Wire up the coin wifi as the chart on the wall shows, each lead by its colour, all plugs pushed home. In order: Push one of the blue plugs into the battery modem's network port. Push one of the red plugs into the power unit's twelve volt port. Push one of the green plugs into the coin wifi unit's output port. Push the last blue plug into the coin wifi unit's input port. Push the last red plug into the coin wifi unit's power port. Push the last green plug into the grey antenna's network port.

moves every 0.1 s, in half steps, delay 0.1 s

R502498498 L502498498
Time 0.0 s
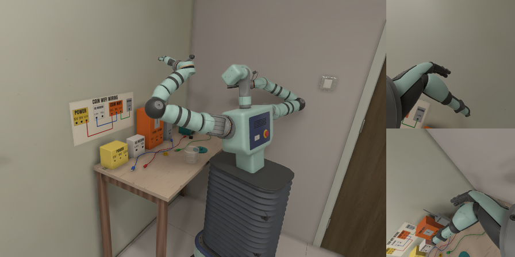C520 R575557634410510457462529588080t513490603i518589604m503590605e689578619 L470523573485519597592539506081t513510603i518411604m503411605e468566479

R502492496e500504508 L504490496
R504478494e494506522 L506476494e504484498
R506462494502500502500e490500530 L506460494502500502500e504472498
R506450496e488486532 L506450494e506462500
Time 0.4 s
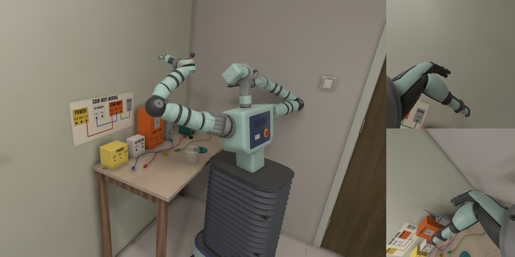C520 R575553634410509457462529588080t513490603i518589604m503590605e688579621 L471519572485519597592539506081t513510603i518411604m503411605e468564479

R504444496e488472528 L504446494e506456502
R500452498e490466522 L502452496e506458502
R498456500e494464514 L500456500e506460500
R498460498e494468510 L498462500e504466500
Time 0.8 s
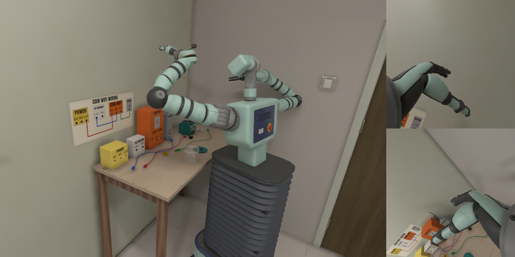C520 R576542634410509457461528588080t513490603i518589604m503590605e686574627 L472508572485518597592539507081t513510603i518411604m503411605e470555479

R500468498e496474508 L498468500e504472500
R500468500e496474510 L498468500e502472502
R500462500e492472512 L500464500e502470502
R500466500500500498500e492472512 L500468500e504470500
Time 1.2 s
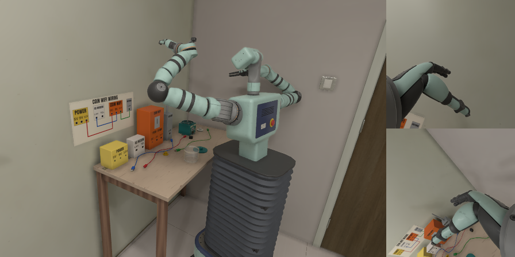C520 R575535634410509457461528588080t513490603i518589604m503590605e685568630 L471500572485518597592539507081t513510603i518411604m503411605e470547479

R500480500e492484510 L498482500498500498500e502480500
R498494500e492500510 L496494500
Re496506506 L498498500
hold
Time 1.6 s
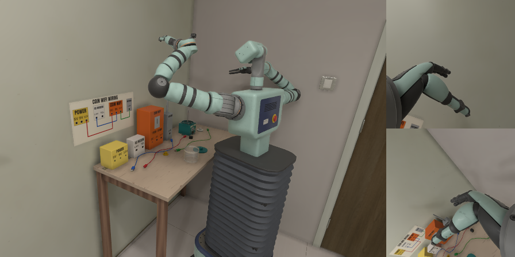C520 R575531634410510457461529588080t513490603i518589604m503590605e683565632 L470498573486519597592538506081t513510603i518411604m503411605e471543479

hold
hold
B500501501
B499506506
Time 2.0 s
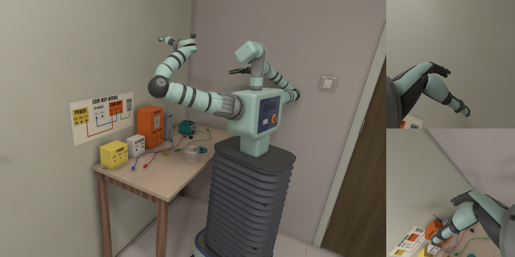C520 R575532635410510457461529588080t513490603i518589604m503590605e683565632 L470498573485519597592538506081t513510603i518411604m503411605e471543479

B497514513
B495522520
B494530527
B493537534
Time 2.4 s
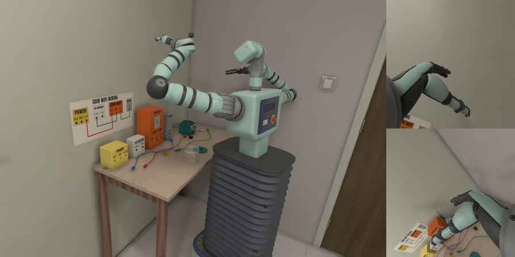C520 R567532628412509453457529586080t513490603i518589604m503590605e676565631 L465498562481519596592539511081t513510603i518411604m503411605e470543469

B491544540
B489550545
B487555550
B486558554
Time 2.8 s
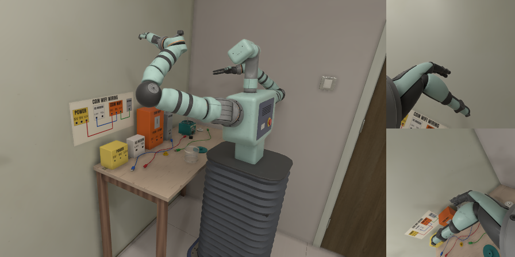C520 R543532605419510442446529579080t513490603i518589604m503590605e653565623 L451498526468519593590538522081t513510603i518411604m503411605e469543437

B486562558
B485565560
B484566561
B484567562
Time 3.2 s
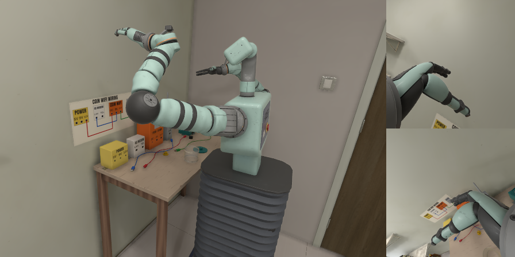C520 R517532569431510428433529568080t513490603i518589604m503590605e623565607 L441498475452519586584538538081t513510603i518411604m503411605e474543392

B484566562
B485565560
B486563558
B486559555
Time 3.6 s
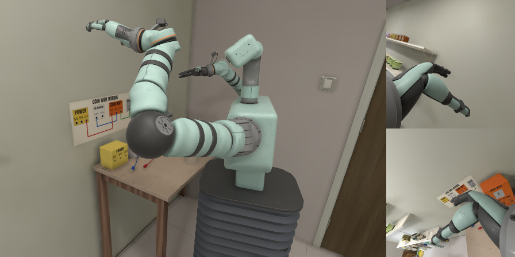C520 R497531527446510416421529554080t513490603i518589604m503590605e593565585 L440498419437519575575538554081t513510603i518411604m503411605e488543345

B487555550
B489550546
B490544541
B492538535
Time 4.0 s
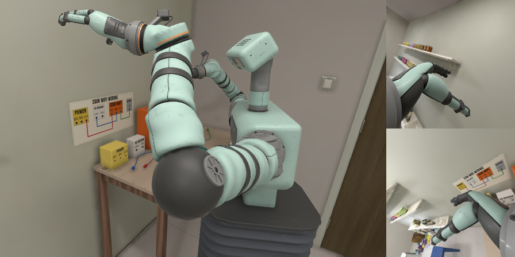C520 R487531490459510409414529542080t513490603i518589604m503590605e573565562 L448498375426519565566538565081t513510603i518411604m503411605e507543308

B494531528
B495523521
B497515514
B499507507
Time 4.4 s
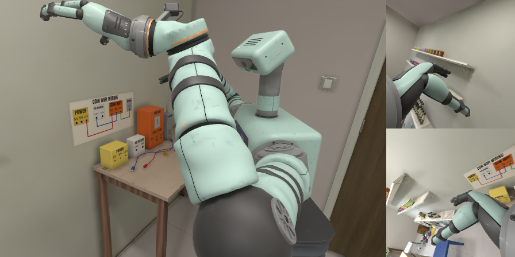C520 R484531470467510406411529535080t513490603i518589604m503590605e563565547 L454498353421519558561538570081t513510603i518411604m503411605e520543289

hold
hold
hold
R504496498500500500500
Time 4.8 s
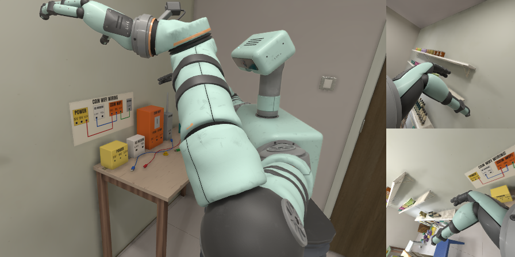C520 R484532471467510406410529534080t513490603i518589604m503590605e561565545 L454498353421519558560539570081t513510603i518411604m503411605e522543287

hold
L504498494
hold
hold
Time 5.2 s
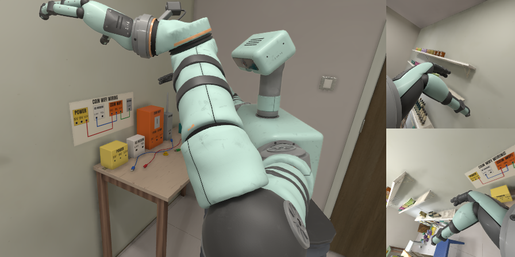C520 R484531470467510406410529534080t513490603i518589604m503590605e561565545 L454498352421519558560538570081t513510603i518411604m503411605e522543287

hold
Rm500498500
Ri498500500m500483498
Ri496500500m500460486
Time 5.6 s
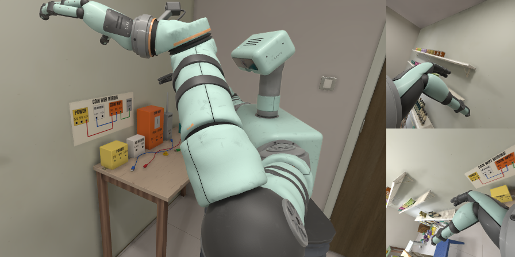C520 R484531470467510406411529534080t513490603i518589604m503588605e561565545 L454498352421519558560538570081t513510603i518411604m503411605e522543287

Ri496500500m501452466
Ri497500500m502465461
Rm502485471
hold
